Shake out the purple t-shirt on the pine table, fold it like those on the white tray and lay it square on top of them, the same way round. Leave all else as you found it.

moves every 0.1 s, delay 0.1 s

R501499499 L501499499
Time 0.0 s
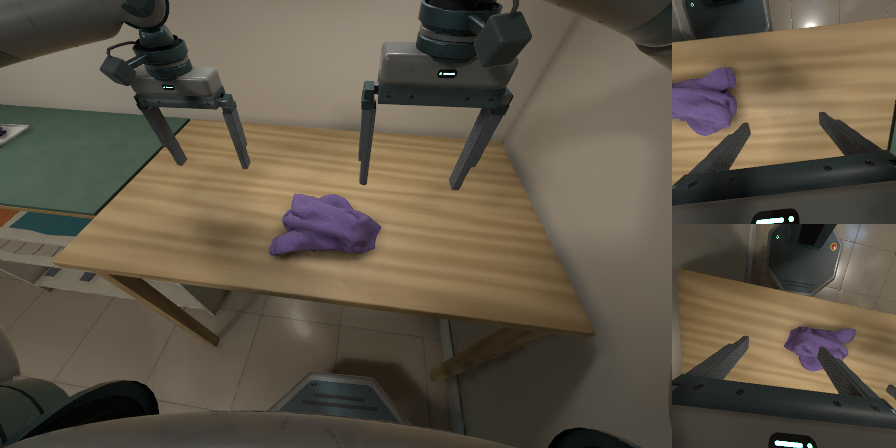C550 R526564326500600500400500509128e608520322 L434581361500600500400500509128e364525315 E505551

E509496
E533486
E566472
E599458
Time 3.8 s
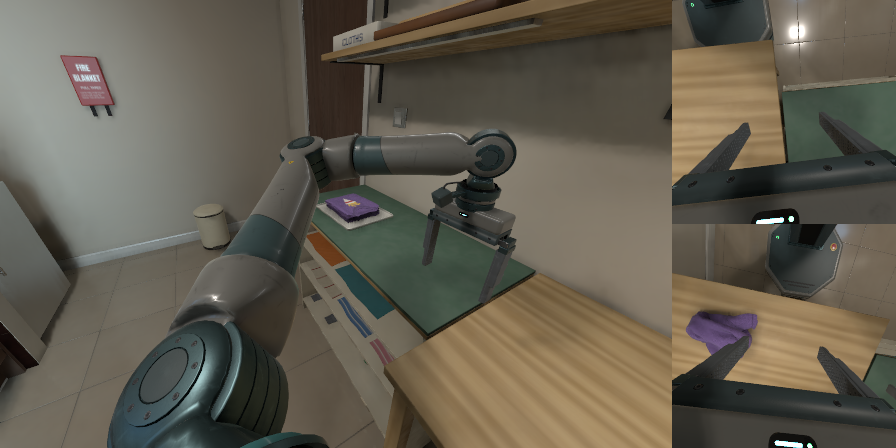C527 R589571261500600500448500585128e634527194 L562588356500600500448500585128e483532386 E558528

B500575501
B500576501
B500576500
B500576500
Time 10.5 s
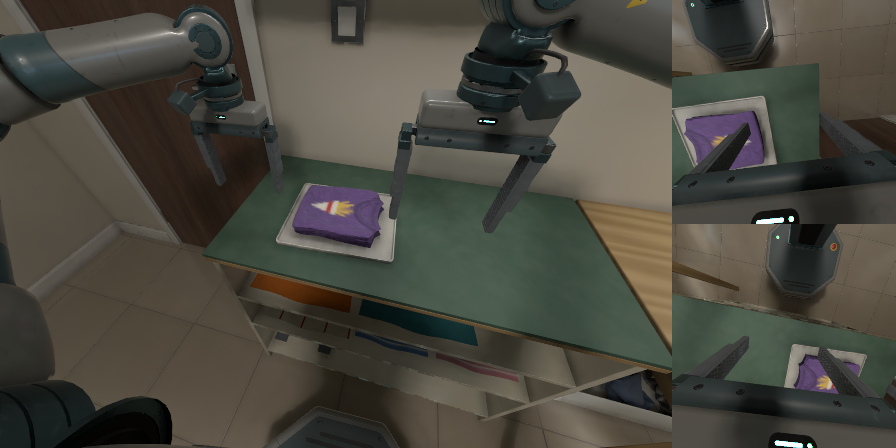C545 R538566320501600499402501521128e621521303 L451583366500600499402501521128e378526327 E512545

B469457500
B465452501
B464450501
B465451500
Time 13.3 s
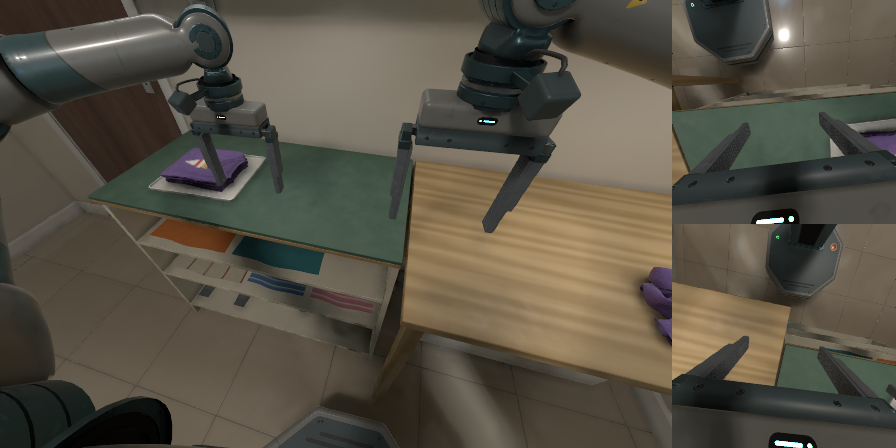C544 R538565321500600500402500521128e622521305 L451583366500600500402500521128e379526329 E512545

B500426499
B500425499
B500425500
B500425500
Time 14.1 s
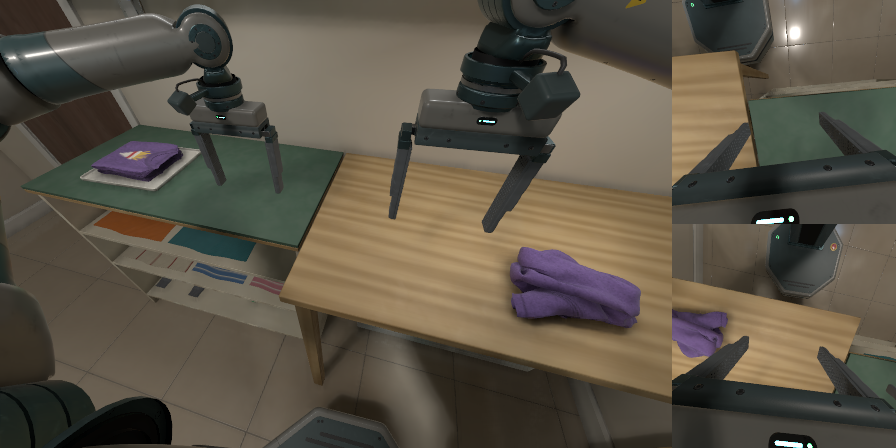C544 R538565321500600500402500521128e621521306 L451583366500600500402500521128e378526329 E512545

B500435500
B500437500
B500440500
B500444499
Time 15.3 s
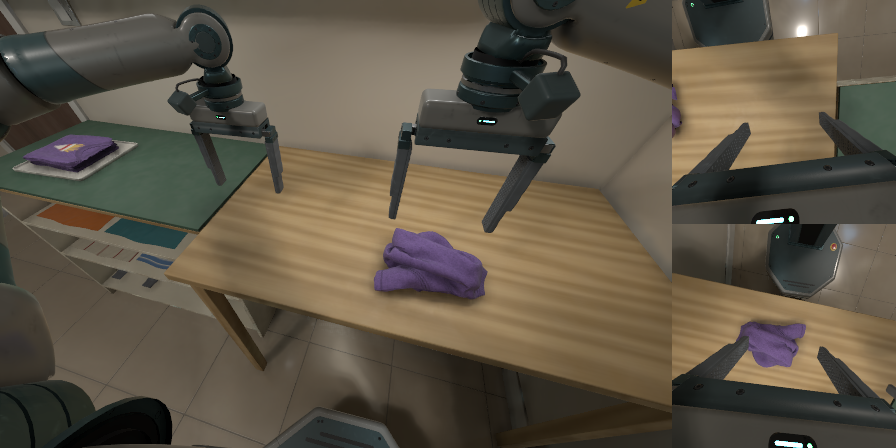C544 R538565321500600500402500521128e618521306 L451582366500600500402500521128e375526330 E512545

B500488500
B500494500
hold
hold
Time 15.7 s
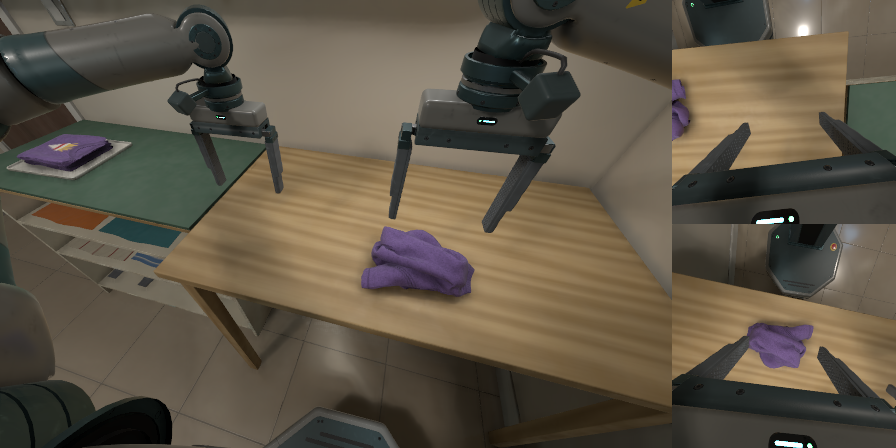C544 R538565321500600500402500521128e617521307 L451582366500600500402500521128e374526330 E512545

hold
hold
hold
E498501
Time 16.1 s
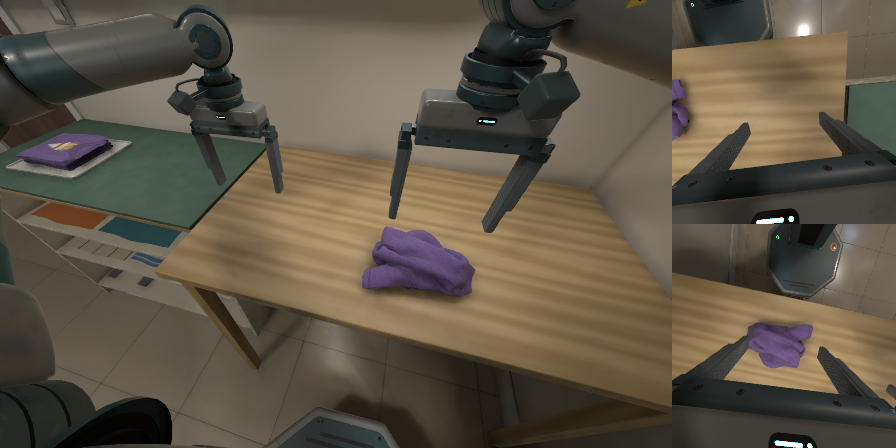C544 R538565321500600500402500521128e618521306 L451583366500600500402500521128e375526330 E512545

E485504
E464509
E450513
E456511
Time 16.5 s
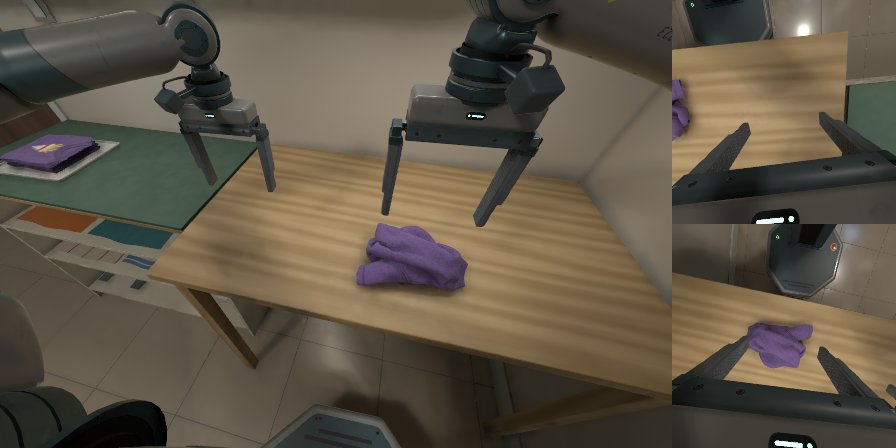C545 R533565323500600500401500516128e614521313 L444582364500600500401500516128e370526323 E509546

hold
hold
hold
hold
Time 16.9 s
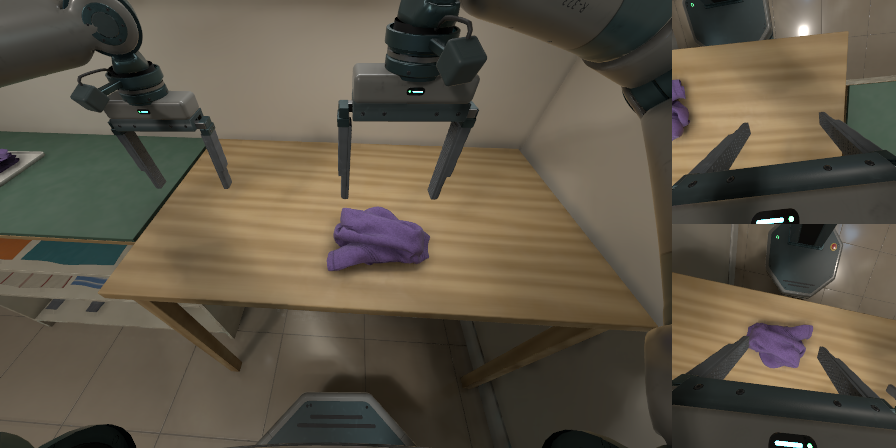C547 R519565328500600500400500501128e600520330 L424582354500600500400500501128e357526303 E500548

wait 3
R503500501e503499498 L502499498500501500500
R506500504e508496495 L505500498500502500496
R512500508e514492491 L509501496500505500500
R517500513e519489487 L513501495500507500496
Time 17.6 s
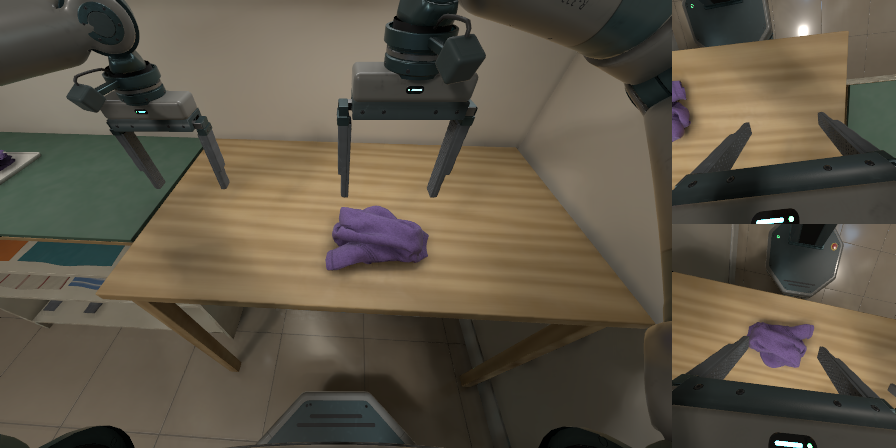C547 R520565329500600499400500501128e602519329 L425582354500600500400500503124e358525304 E500548

R522500517e523488484 L517502493500509500500
R526501521e524490483 L521503491500511500495
R528501524e525497485 L525504490500514500500
R531502526 L529505489500516500494
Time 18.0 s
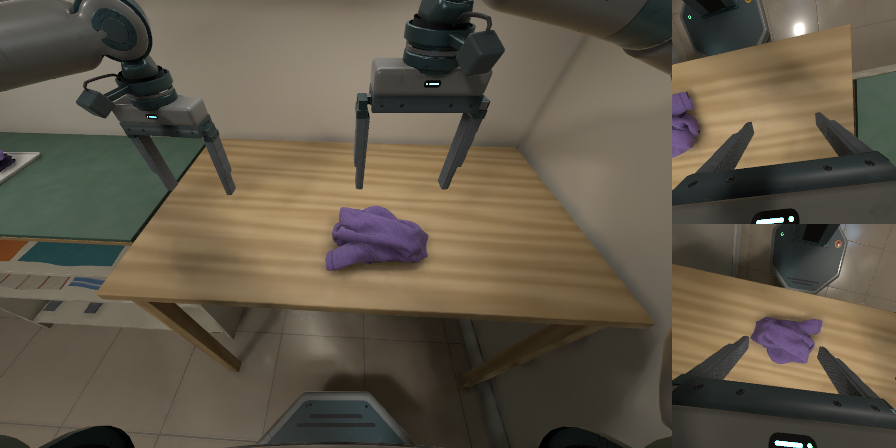C547 R528565336500600499400500501128e610515323 L431583352500600499401500515115e360525307 E500548

R532501527 L532506488500518500500
R532502527 L534507487500519500493
R531502526 L536508486500521500500
R529502524e516504490 L538508485500522500493
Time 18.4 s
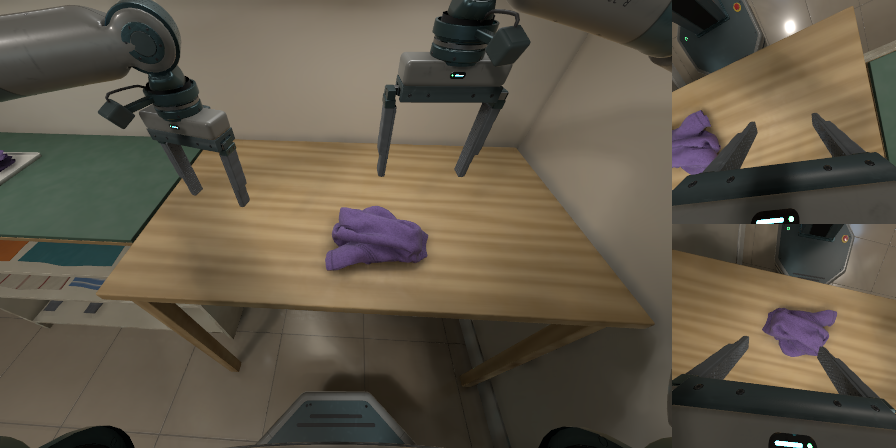C547 R537566344500600499400500501128e615518321 L441585348500600500406500534102e364525311 E500548

R526501521e514500490 L540508485500523500500
R522500519 L542508484500523499492
R517500514 L543509483500524499500
R511500509 L543509484500525499492e532501524
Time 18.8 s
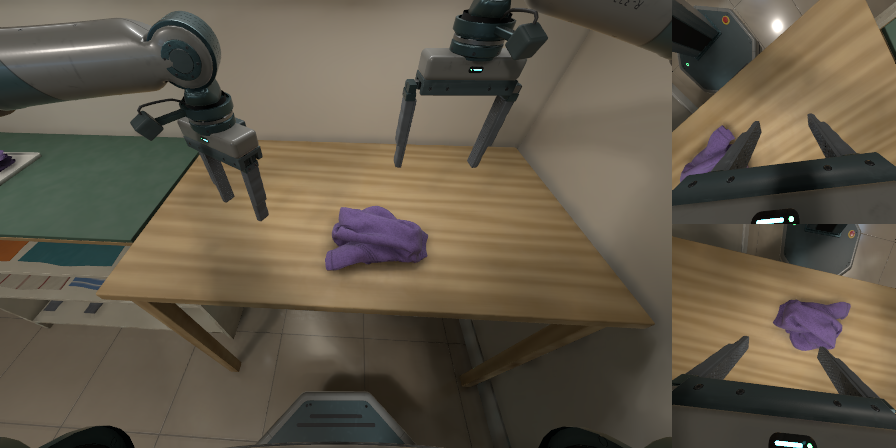C547 R546567352500600499400500501128e621519317 L456589343500600500420500560087e374526320 E500548

R506500504 L543509484500525500500e534499524
L543509484500525500493
R501499500 L543509483500525500500
L543509483500524499493
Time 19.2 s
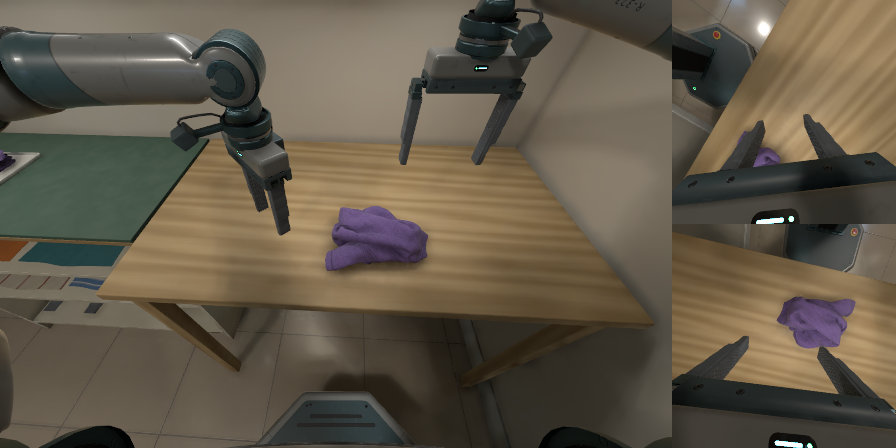C547 R548567353500600499400500501128e621520317 L470592337499600500441500581072e386525328 E500548

L542508484500524499500
L540508484500523499494
L538508485500522500500
L536508486500521500494
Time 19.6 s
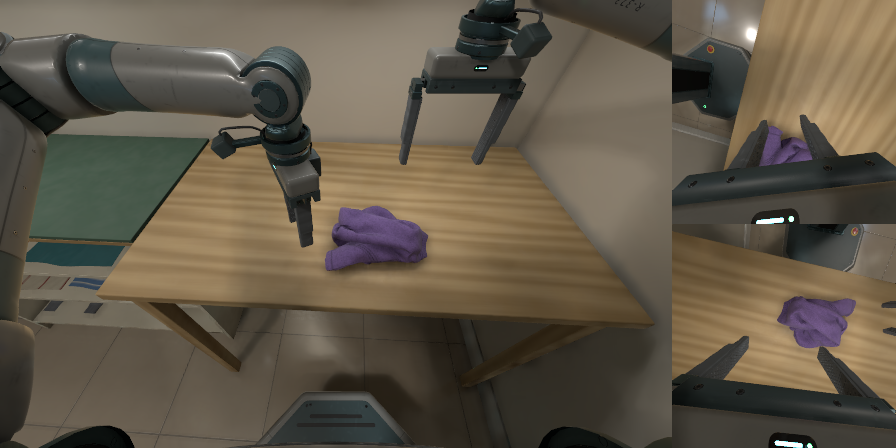C547 R548567353500600500400500501128e621520317 L484595332500600500465500594059e400527335 E500548

L533507487500519500500
L531506487500518499497
L527505488500516499500
L525505490500514499497
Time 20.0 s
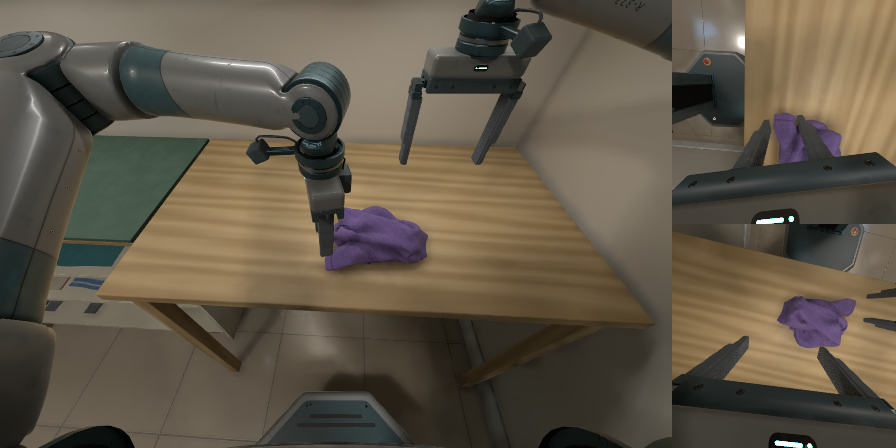C547 R548567353500600500400500501128e621520317 L495598328499600500486500599050e411529339 E500548

L521504492500512500500
L517503493500510500500
L512502495500507500500e512500503
L507501496500505499500
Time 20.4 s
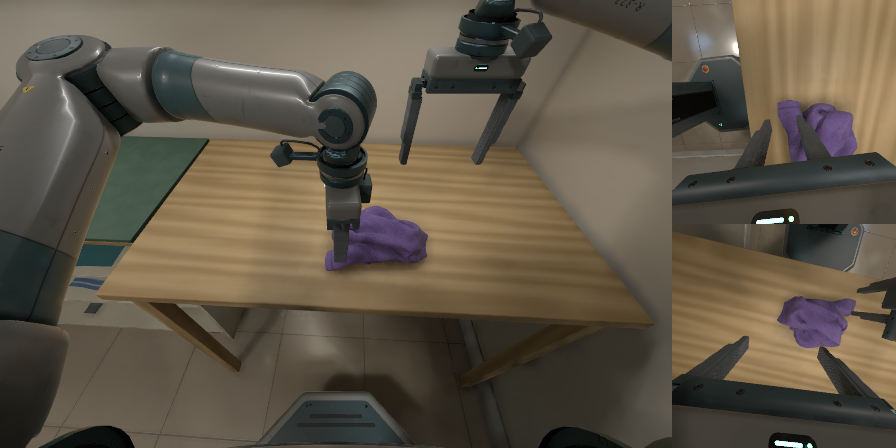C547 R548567353500600500400500501128e621520317 L501599326499600500499500600047e418530341 E500548

L503500497
L501500498
hold
hold
hold
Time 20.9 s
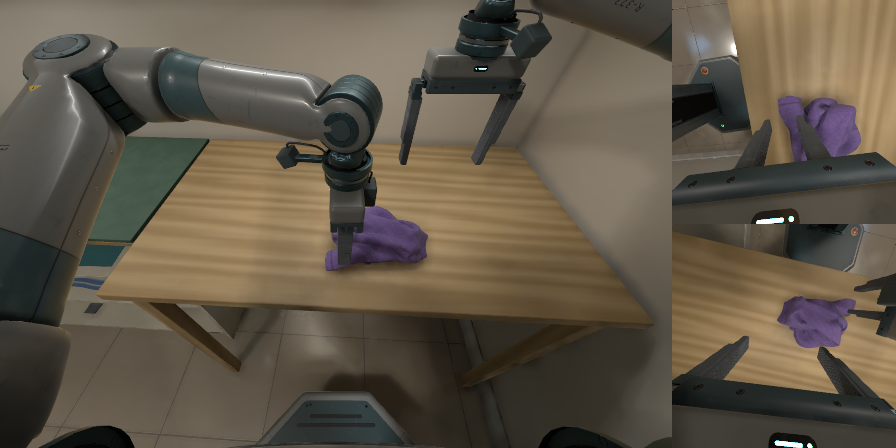C547 R548567353500600500400500501128e621520317 L502600325500600500501500600047e419529341 E500548

hold
hold
R498498498 L498498498
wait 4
L500504499
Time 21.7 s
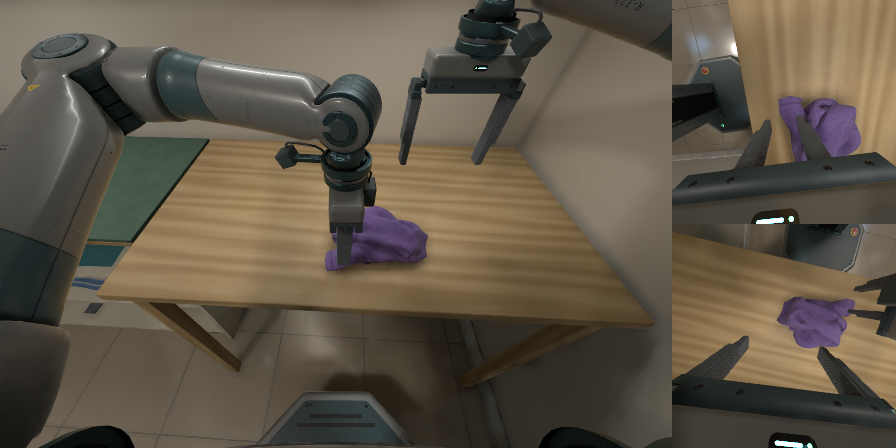C547 R547567353500600500400500501128e621520317 L502599325500600500501500600047e419529341 E500548

L500509499
L500517499
L500523499
L500527500
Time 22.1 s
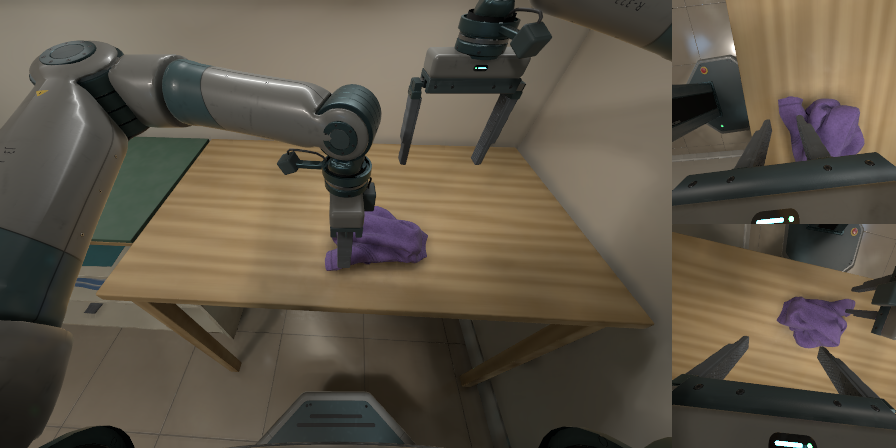C547 R547567353500600500400500501128e621520317 L502603325500600500501500600047e419531341 E500548

L500529499
L500527499
L500523499
L500517499
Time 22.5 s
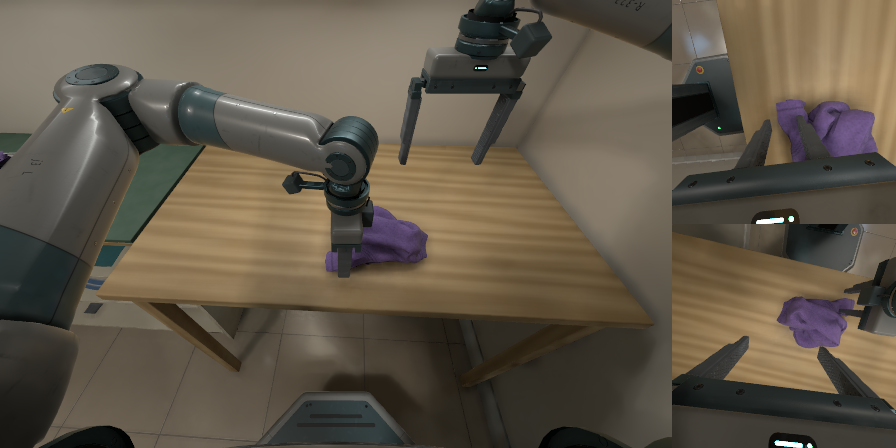C547 R547567353500600500400500501128e621520317 L502614325500600499501501600047e420539342 E500548

L500512500501500500500
L499508499
L499506499
L499506499
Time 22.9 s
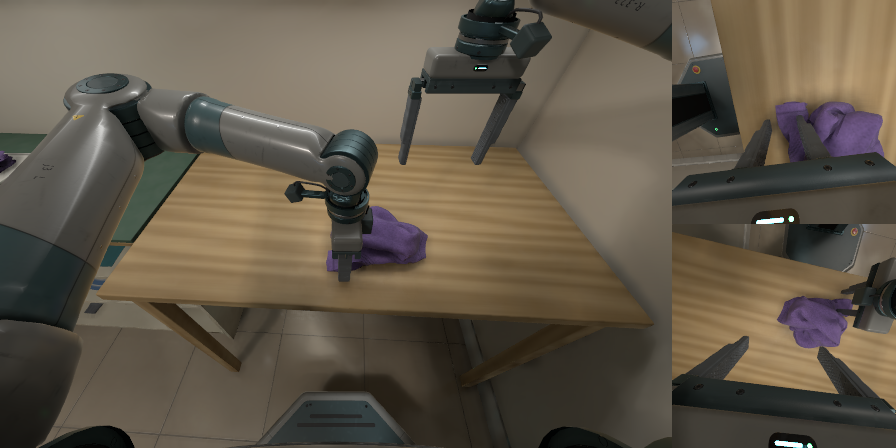C547 R547567353500600500400500501128e621520317 L502616326500600501501499600047e420541343 E500548

hold
hold
L499504499498500500493
L499503499498500500485
L499503498
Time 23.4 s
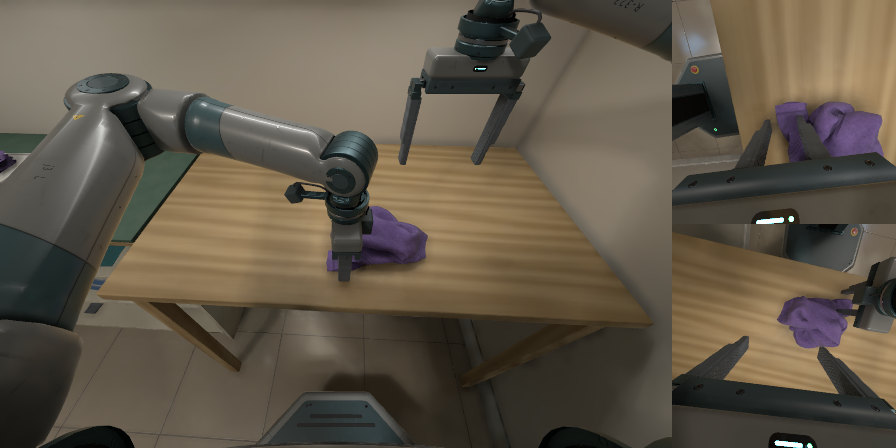C547 R547567353500600500400500501128e621520317 L503616326500600502501498600032e420540343 E500548

L499503497499500500490
hold
L499503497499500500497
hold
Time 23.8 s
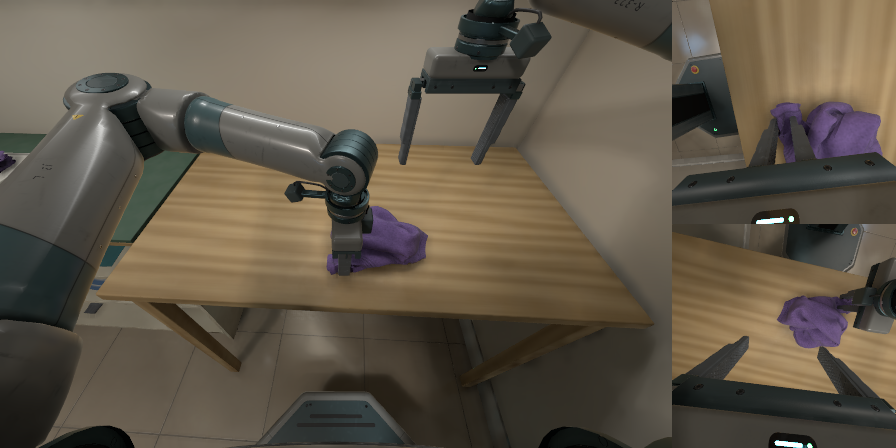C547 R547567353500600500400500501128e621520317 L503616326500600501501499600020e420540343 E500548

L499503497498500500490
hold
L499503497499500500494
hold
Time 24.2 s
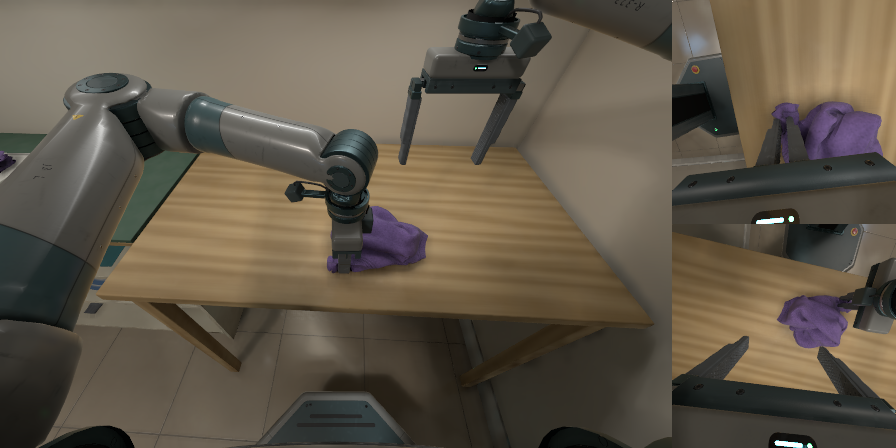C547 R547567353500600500400500501128e621520317 L503616326500600501501499600004e420540343 E500548

hold
hold
hold
hold
hold
hold
hold
hold
hold
hold
hold
hold
hold
hold
hold
hold
hold
hold
hold
hold
hold
L499503499
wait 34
L499499499
L499494499
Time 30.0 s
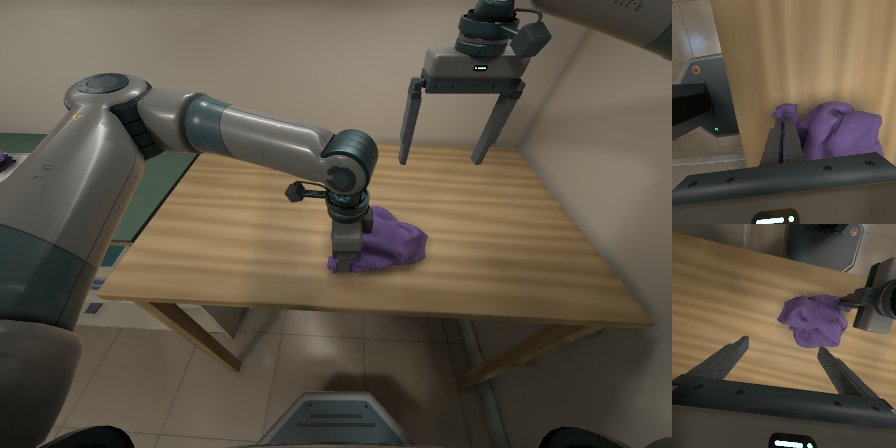C547 R547567353500600500400500501128e621520317 L503616326500600501501499600004e420540343 E500548

L499485500
L498476501
L498468502
L498464503
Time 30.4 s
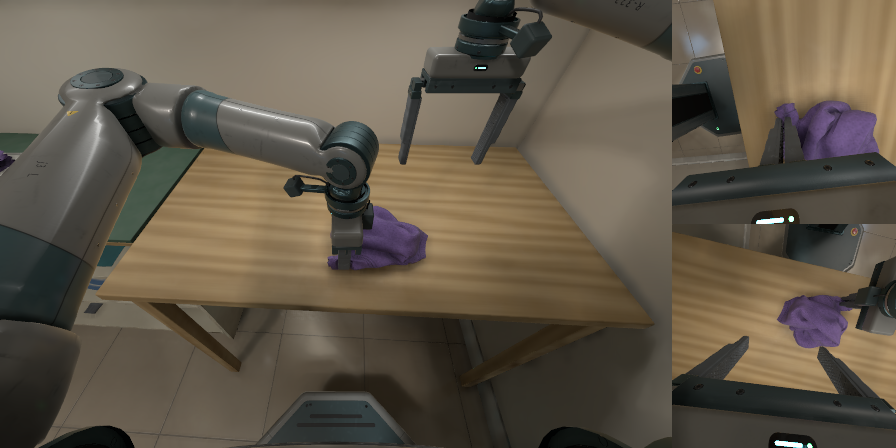C547 R547567353500600500400500501128e621520317 L502611326500600500501500600004e420536342 E500548

L499463503
L498462503e495476495
L497462504e495475494
L495461505
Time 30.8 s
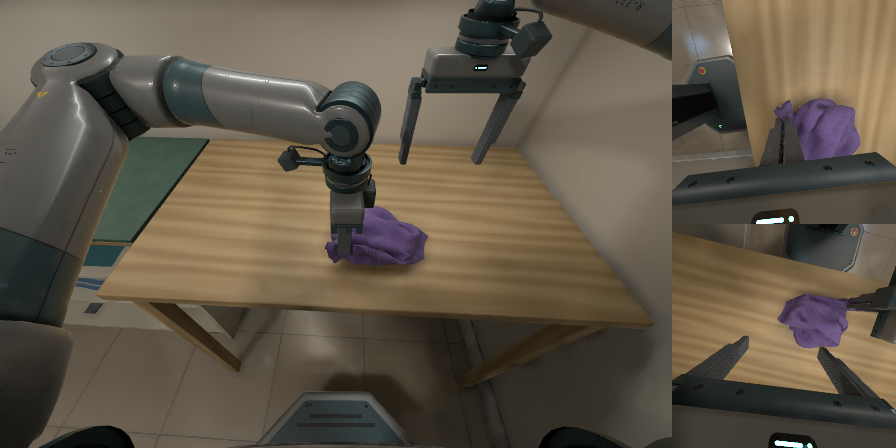C547 R547567353500600500400500501128e621520317 L502598327500600500501500600004e418528340 E500548

L491459507
L488457508
L484454510
L482452511
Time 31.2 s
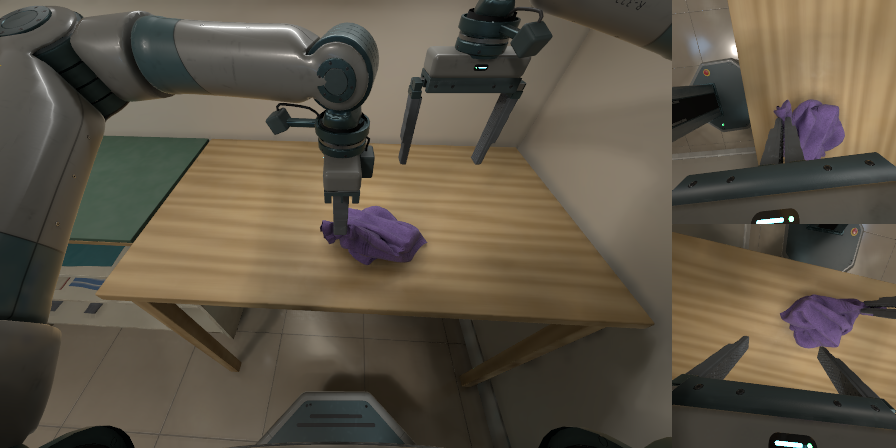C547 R547567353500600500400500501128e621520317 L499585330500600500501500600004e414520338 E500548

L480451512
L479450512
L478452513
L478453513e485480487
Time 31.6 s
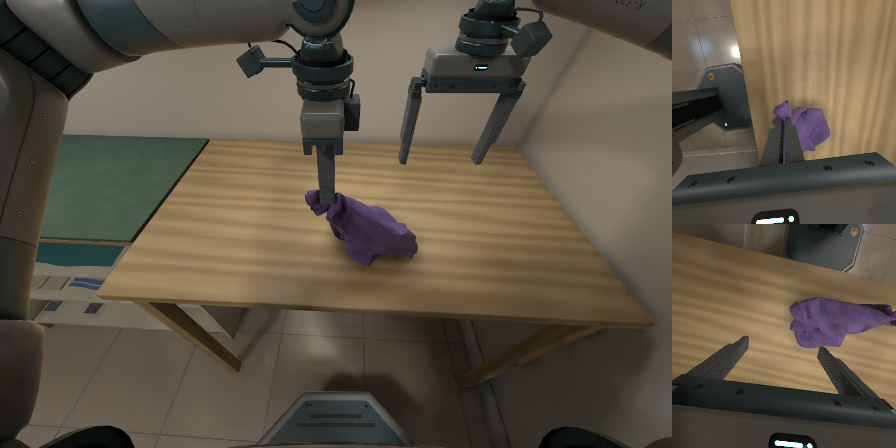C547 R547567353500600500400500501128e621520317 L493568334500600500501500600004e408513333 E500548

L479457512e486477485
L480460511e486470481
L482466509e489474483
L484470508e491482487
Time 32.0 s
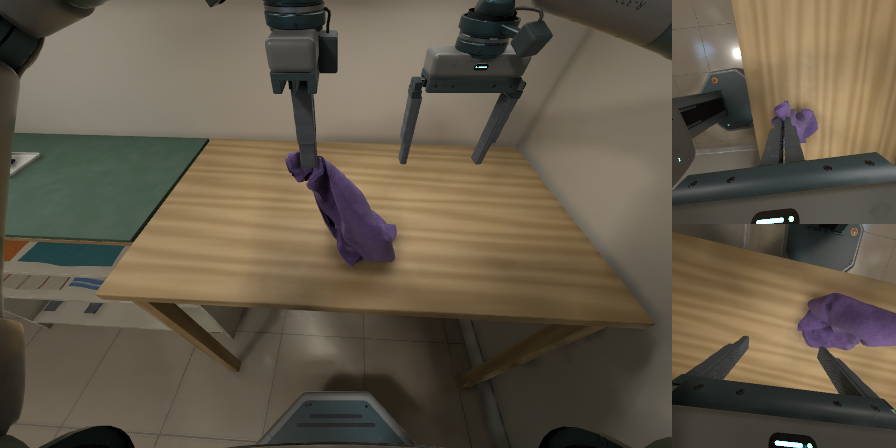C547 R547567353500600500400500501128e621519317 L486554339500600500501500600004e404504328 E500548

L488478505e495491493
L492485504e497496497
L495491502e499498499
hold
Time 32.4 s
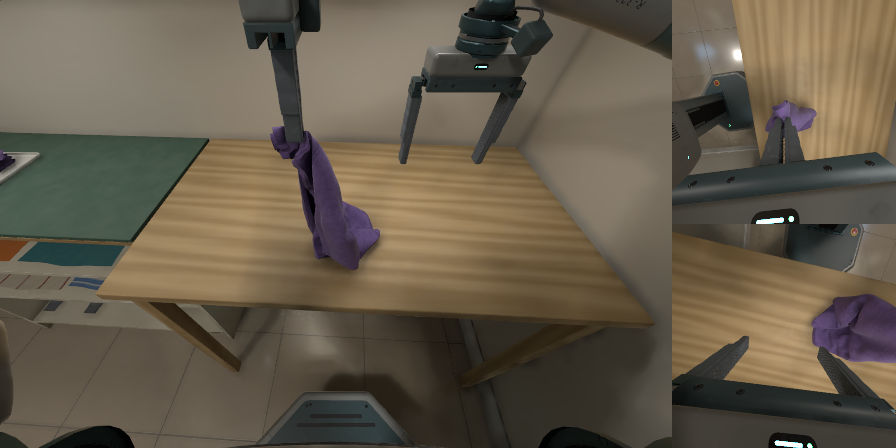C547 R547566353500600500400500501128e621519317 L483547341500600500501500600004e402501326 E500548

R500499498 L499498499
hold
hold
hold
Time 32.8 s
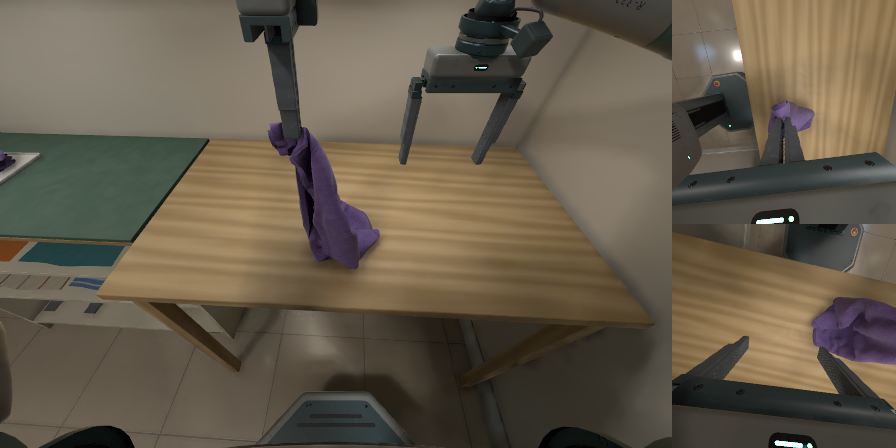C547 R547567353500600500400500501128e621520317 L482546341500600500501500600004e402501325 E500548

hold
hold
hold
hold
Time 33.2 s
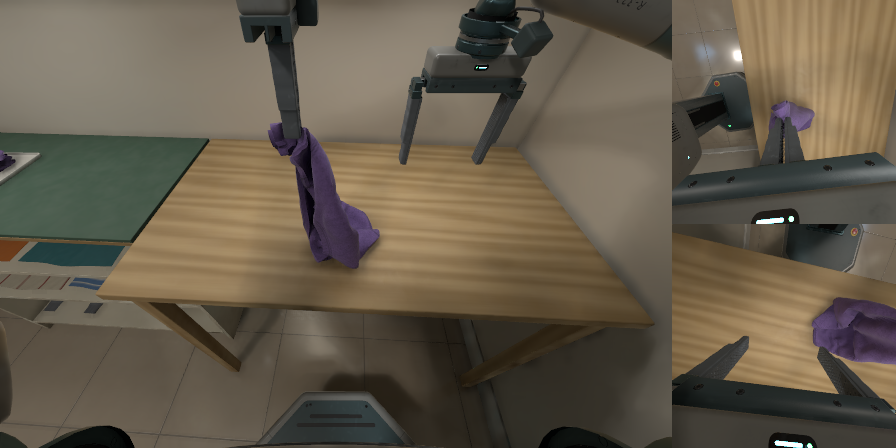C547 R547567353500600500400500501128e621520317 L482547341500600500501500600004e402501325 E500548

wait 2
R499500499 L500497499
Re500499501 L500495499e501497501
Re501498501 L499492499e500494501
Re502496502 L499489498e500491501
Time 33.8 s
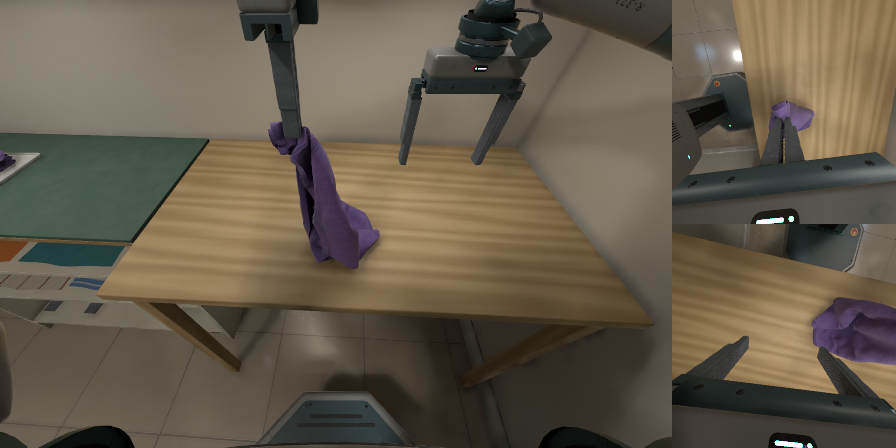C547 R547568353500600500400500501128e621520317 L482546341500600500501500600004e402501325 E500548

Re502496502 L499487498e500489501
Re502495502 L500485499e501487501
Re502493502 L500483499e501485501
Re502492502 L500480499e501483502
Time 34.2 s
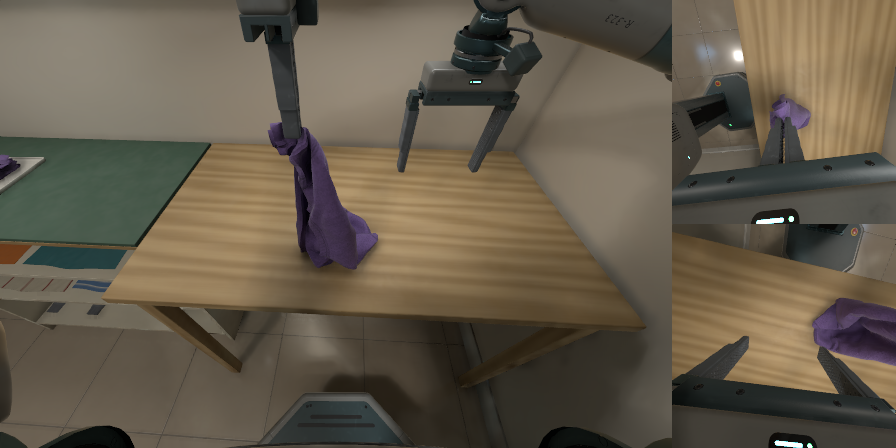C547 R547572353500600500400500501128e622522317 L482546341500600500501500600004e402500325 E500548

Re503491502 L499478499e500481502
Re503491502 L499476499e500479502
Re503490502 L499475499e500477501
Re502490502 L499474498e501476501
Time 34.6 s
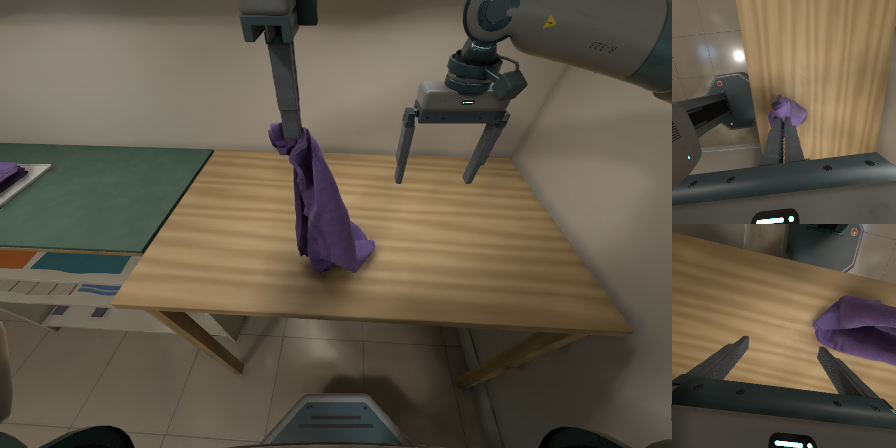C547 R547580353500600500400500501128e623527318 L482546341500600500501500600004e402501325 E500548

R500500499e502490502 L499472498e501475501
Re502489502 L499471499e501475501
Re502489502 L500470499e501474501
Re502488502 L500470499e501474501
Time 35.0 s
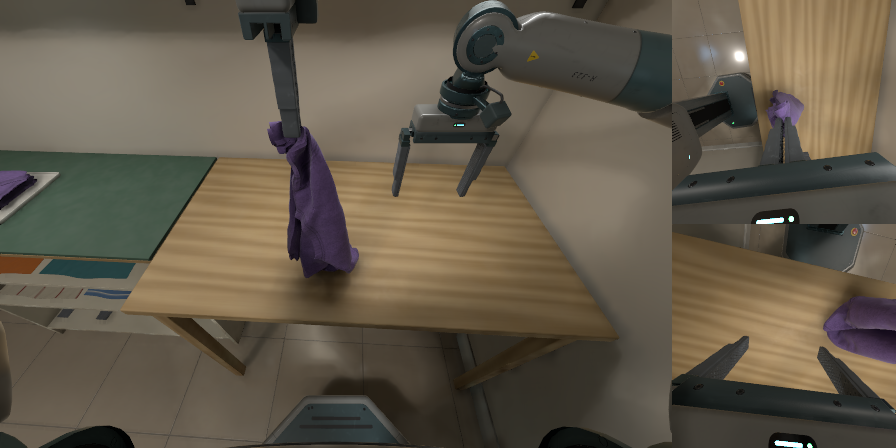C547 R547589353500600499400500501128e624531318 L482546341500600500501500600004e402500325 E500548

R499499499e502489502 L500470498e501473501
Re501488502 L499470498e501473501
Re501488502 L499470499e501473501
Re501488502 L499470499e501474501
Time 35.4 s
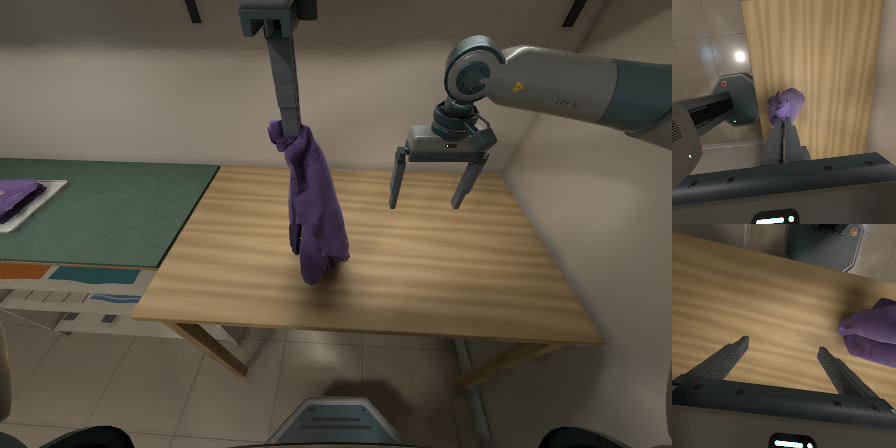C547 R547598353500600499400500501128e625536319 L482545341500600500501500600004e402500325 E500548

Re501488502 L499471499e501474501
Re501489502 L499472499e501475501
Re501489501 L499473499e501476501
Re500490501 L499475499e501477501
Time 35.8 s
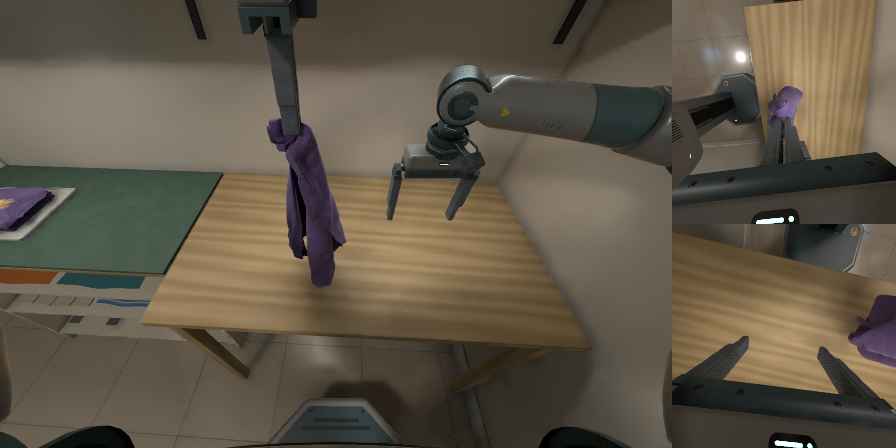C547 R547607353500600499400500501128e625541319 L482545341500600500501500600004e402500325 E500548

R499498499e500490501 L500476498e501478502
Re500489501 L500478498e500478502
Re500489501 L500480498e500479503
Re500490501 L499482499e500482502
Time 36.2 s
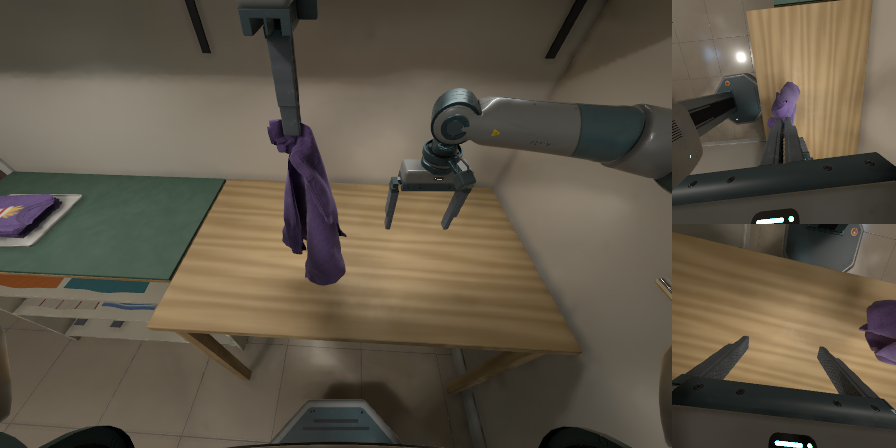C547 R547615353500600499400500501128e625545319 L482546341500600500501500600004e402500325 E500548

Re500492501 L499484499e500486502
Re499494501 L499487499e500489501
L499489498e500492501
R499498499 L499491498e501494501
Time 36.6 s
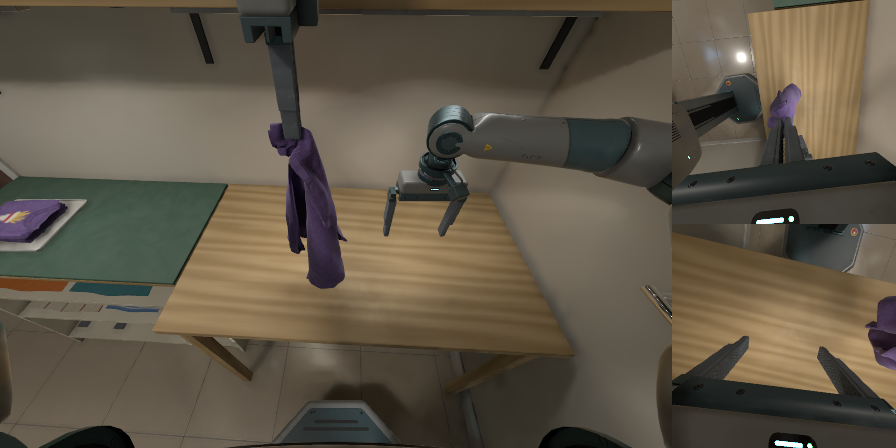C547 R547621353500600500400500501128e625548319 L482547341500600500501500600004e402501325 E500548

Le501496501
hold
hold
hold
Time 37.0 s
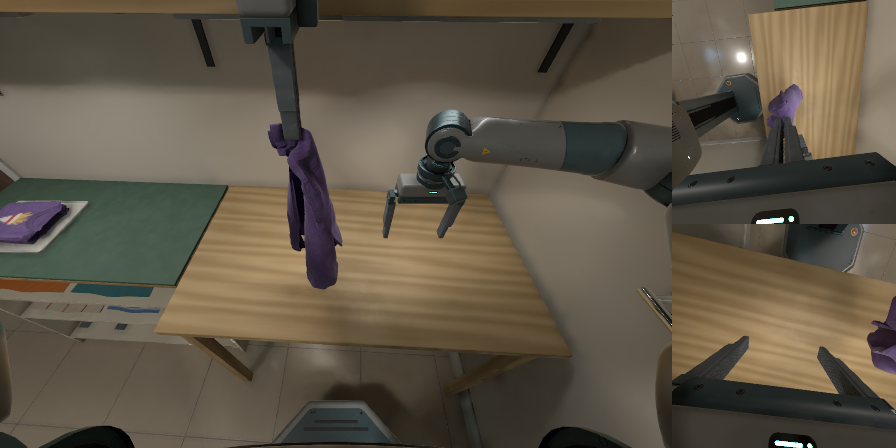C547 R547622353500600500400500501128e625548319 L482547341500600500501500600004e402501325 E500548

hold
B500502500
B500512500
B500528500
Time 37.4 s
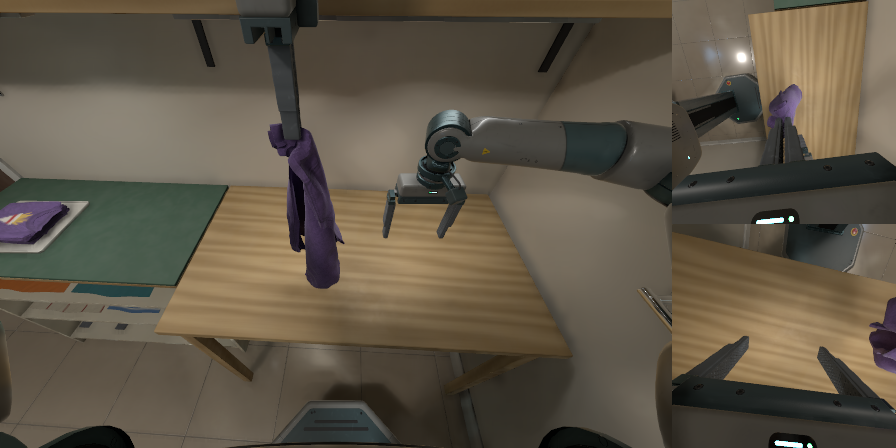C547 R547622353500600500400500501128e625548319 L482547341500600500501500600004e402501325 E500548

B500542500
L490499499 B500549500
B500549500
B500540500
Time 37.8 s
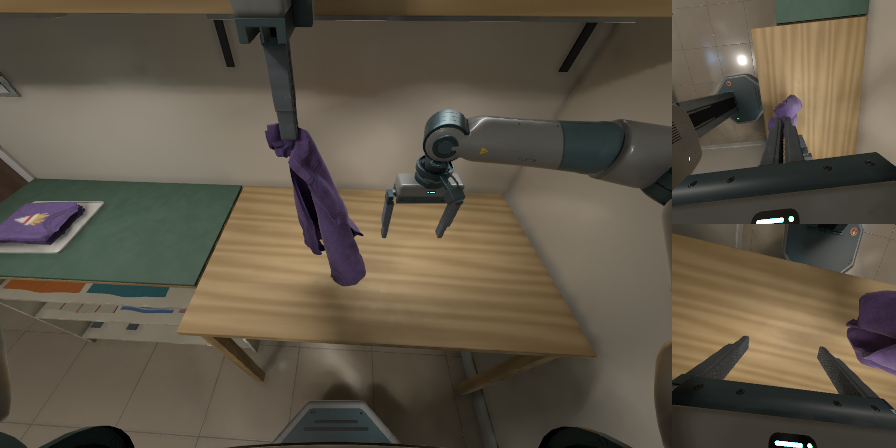C547 R547621353501600500400501501128e626548320 L482547341500600500501500600004e402501325 E500548

B500525500
hold
hold
hold
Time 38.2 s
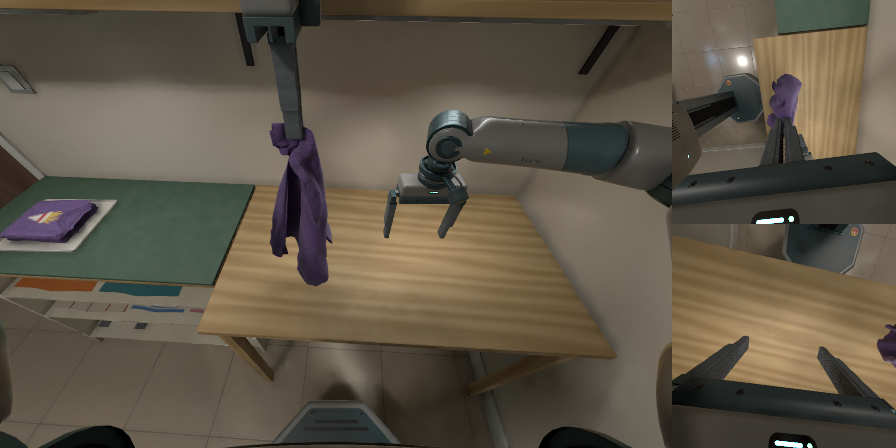C547 R548622353500600500400500501128e626548319 L483547341500600500501500600004e403500325 E500548

hold
hold
hold
hold
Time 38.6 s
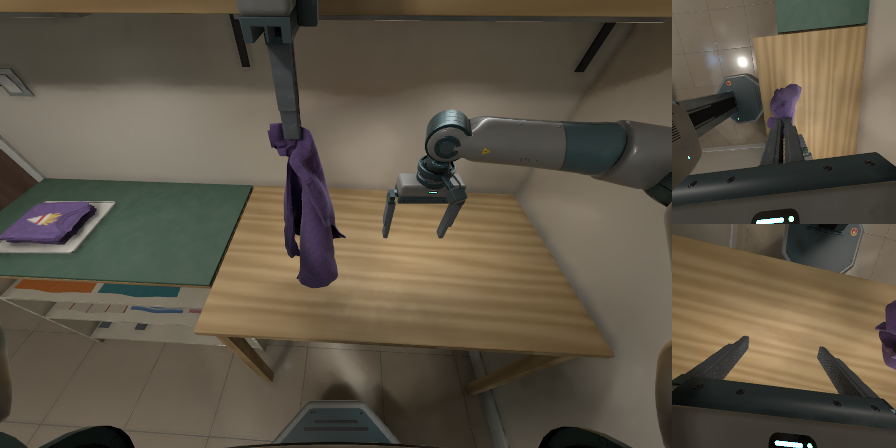C547 R547622353500600500400500501128e625548319 L482547341500600500501500600004e402501325 E500548

hold
hold
hold
hold
